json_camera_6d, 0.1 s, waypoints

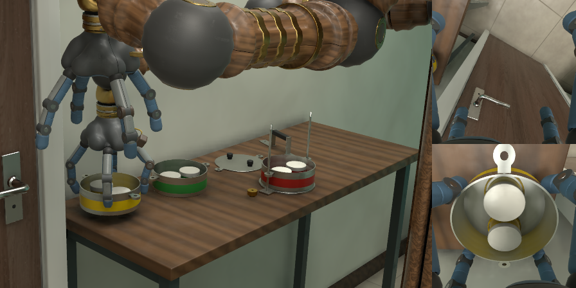R -252 103 1713, -4 95 32, -100 -2 -8, 135, tips 0 -78 179, 78 -1 179, 0 77 179, -76 -1 178. L -203 -23 1280, -4 95 31, 56 28 -78, 195, tips 0 110 179, 110 0 179, 0 -110 179, -110 0 179. Camera 711, 4 -95 -32
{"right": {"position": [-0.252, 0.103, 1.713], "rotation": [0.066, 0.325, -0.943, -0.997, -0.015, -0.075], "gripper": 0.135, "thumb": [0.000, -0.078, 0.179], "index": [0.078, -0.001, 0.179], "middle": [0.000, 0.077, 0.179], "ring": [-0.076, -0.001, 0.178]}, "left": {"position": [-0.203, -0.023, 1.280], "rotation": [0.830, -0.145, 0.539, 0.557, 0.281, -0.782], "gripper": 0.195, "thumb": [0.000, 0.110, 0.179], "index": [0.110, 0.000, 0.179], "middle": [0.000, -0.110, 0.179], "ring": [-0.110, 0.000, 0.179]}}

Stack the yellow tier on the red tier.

{"right": {"position": [-0.190, 0.038, 1.724], "rotation": [0.220, 0.318, -0.922, -0.975, 0.032, -0.221], "gripper": 0.120, "thumb": [0.000, -0.043, 0.173], "index": [0.023, 0.000, 0.165], "middle": [0.000, 0.024, 0.166], "ring": [-0.023, 0.001, 0.164]}, "left": {"position": [-0.203, -0.024, 1.280], "rotation": [0.831, -0.139, 0.538, 0.554, 0.287, -0.782], "gripper": 0.195, "thumb": [0.000, 0.110, 0.179], "index": [0.110, 0.000, 0.179], "middle": [0.000, -0.110, 0.179], "ring": [-0.110, 0.000, 0.179]}}
